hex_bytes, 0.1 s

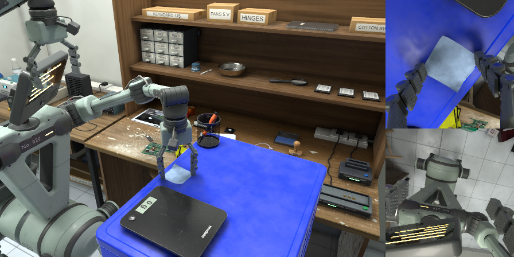R -372 279 794, 0 100 0, -46 0 -89, 116. L -47 542 726, 1 100 0, -98 1 -18, 78. Camera 838, 0 48 88, 100 0 0

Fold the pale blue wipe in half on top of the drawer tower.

8008008008008008000017F980D7BB80480588E692
